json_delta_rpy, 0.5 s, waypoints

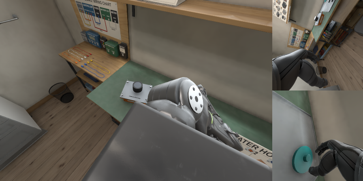R -69 -668 884, -38 -17 -91, 41 -91 0, 44, tips 13 11 104, 20 68 105, 5 67 105, -8 34 56, -18 33 51. L 495 402 1091, 42 3 -91, -9 100 0, 56, tips 13 -5 105, 20 -74 106, 5 -74 106, -8 -34 55, -18 -33 50. Base. Head -60 53. Camera 87 -63 1532, 30 -52 -80, -87 -50 0

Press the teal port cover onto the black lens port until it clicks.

{"right": {"position": {"x": 4.4, "y": -3.0, "z": -34.0}, "rotation": {"roll": 0.1, "pitch": -0.2, "yaw": 0.0}, "grip": 0.45, "thumb": {"thumb_x": 0.1, "thumb_y": 3.4, "thumb_z": 0.0}, "index": {"index_x": 0.0, "index_y": -3.7, "index_z": 0.0}, "middle": {"middle_x": 0.0, "middle_y": -3.7, "middle_z": -0.5}, "ring": {"ring_x": 0.0, "ring_y": 0.4, "ring_z": -0.4}, "little": {"little_x": 0.6, "little_y": -0.1, "little_z": -0.8}}, "left": {"position": {"x": -0.1, "y": 0.2, "z": 0.0}, "thumb": {"thumb_x": 0.0, "thumb_y": -0.3, "thumb_z": 0.0}, "index": {"index_x": 0.0, "index_y": -0.2, "index_z": 0.0}, "middle": {"middle_x": 0.0, "middle_y": -0.2, "middle_z": 0.0}, "ring": {"ring_x": 0.0, "ring_y": 0.0, "ring_z": -0.3}, "little": {"little_x": 0.2, "little_y": 0.0, "little_z": 0.1}}, "base": {"forward": -0.3, "left": 0.0, "turn_left": 0.0}}
